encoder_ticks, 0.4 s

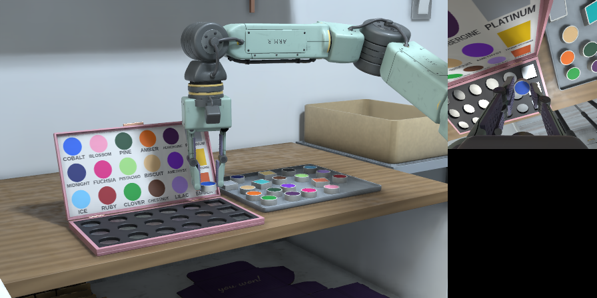R joints 19 110 -84 102 -69 91 -75, 626 273 67, -1 -1 -100, -36 -93 1, 30. Torso joints 550. Base. Camera -332 812 345, 84 -50 -20, -52 -86 -1
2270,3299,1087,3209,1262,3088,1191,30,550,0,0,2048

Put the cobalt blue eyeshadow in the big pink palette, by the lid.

2083,3284,1046,3037,1234,3104,1113,27,550,0,0,2048
